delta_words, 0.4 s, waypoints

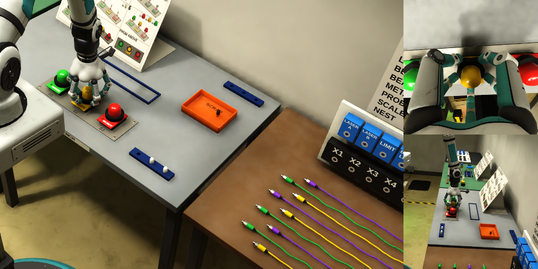R -202 1174 1252, 0 100 0, -7 0 -100, 59, tips 0 -38 146, 35 -11 147, 21 30 147, -21 30 147, -33 -10 147. Base. Camera 1214, 10 72 69, 99 -13 0

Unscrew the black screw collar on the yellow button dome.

R right 0 ccw 1 close 19t500505499i494502499m496495499r504495499l506502498 B500500500
